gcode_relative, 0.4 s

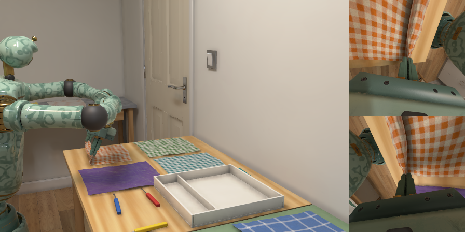R 441 -118 52, -40 -1 -92, 91 -6 -40, 2. L 457 95 51, -40 0 -92, -91 6 40, 2. Base. Camera 199 -1601 521, 37 90 -21, 92 -38 -1

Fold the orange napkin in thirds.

T1 G91 G1 X15.6 Y-1.3 Z-1.2 A-0.1 B8.6 C0.0 S4.4
T2 G91 G1 X16.6 Y-0.2 Z-0.9 A0.2 B8.9 C0.0 S4.4
